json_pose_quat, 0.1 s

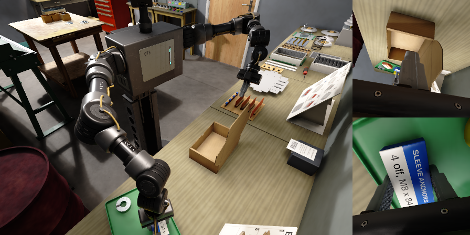R 621 -426 23, 0 0 -100, -39 -92 0, 55. L 500 241 218, 10 -57 -82, 99 17 0, 0. Base. Camera 862 -543 776, -55 50 -66, 68 73 -1
{"right": {"position": [0.621, -0.426, 0.023], "rotation": [0.000, 0.980, -0.197, -0.002], "gripper": 0.055}, "left": {"position": [0.500, 0.241, 0.218], "rotation": [0.230, 0.613, 0.730, -0.195], "gripper": 0.000}, "base": [0.000, 0.000, 0.000]}

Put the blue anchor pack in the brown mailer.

{"right": {"position": [0.619, -0.418, 0.080], "rotation": [0.000, 0.978, -0.210, 0.002], "gripper": 0.052}, "left": {"position": [0.499, 0.241, 0.219]}}
